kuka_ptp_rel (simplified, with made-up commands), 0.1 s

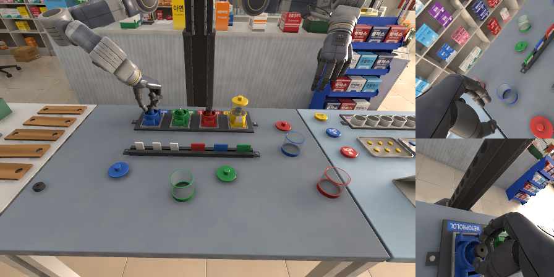R joints 48 75 -96 91 111 -94 -106, 355 -171 78, 0 0 -100, -86 51 0, 28, tips 15 26 124, 23 69 125, 6 69 125, -10 40 66, -21 40 59. L joints 95 87 -82 107 96 -62 -10, 425 373 202, 0 0 -100, -93 36 0, 29, tips 15 -25 125, 23 -69 126, 6 -69 125, -10 -40 66, -21 -39 60. Torso joints 567. Base. Camera 982 36 445, -77 1 -64, 0 100 2

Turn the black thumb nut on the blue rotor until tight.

R: PTP_REL {A1 -0.51, A2 -0.04, A3 -0.02, A4 -0.29, A5 -0.18, A6 -0.60, A7 -1.03}
R: GRIP(21.5)
R: SET_thumb({thumb_x -0.2, thumb_y 3.2, thumb_z 0.1})
R: SET_index({index_x -0.3, index_y -2.7, index_z -0.4})
R: SET_middle({middle_x 0.0, middle_y -1.9, middle_z 0.0})
